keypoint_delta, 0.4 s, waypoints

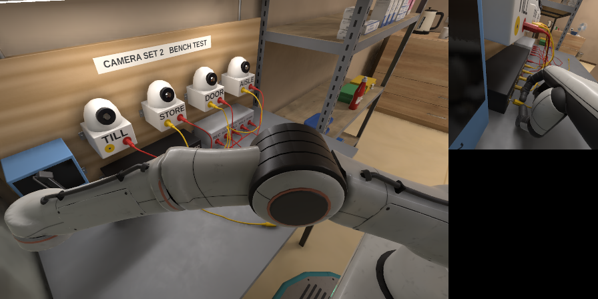R -269 529 409, -17 91 37, 73 -13 67, 0, tips 23 52 154, 32 77 156, 9 64 89, -14 62 79, -31 59 72. Base. Camera 1344, 0 63 78, 100 0 0

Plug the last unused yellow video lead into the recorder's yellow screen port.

R498500502498499501498499501t505518491i498485491m500500499r500500499l500500499 B500500500
